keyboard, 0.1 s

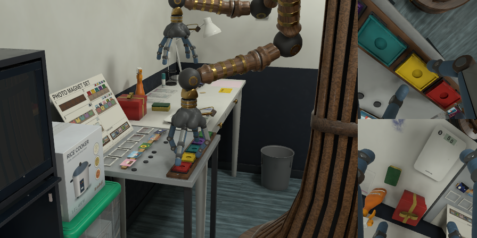R -11 329 2039, 0 100 0, -53 0 -85, 195, tips 0 -110 179, 109 0 179, 0 109 179, -109 0 179. L 35 590 1432, -1 100 -3, 96 0 -29, 56, tips 0 38 179, 134 0 166, 0 -38 179, -134 0 167. Base. Camera 631, 0 30 95, 100 0 0

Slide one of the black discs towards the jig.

L> a16 r6 w9 k2 j1 z4 thumb 0 1 0 index 4 0 -3 ring -4 0 -3
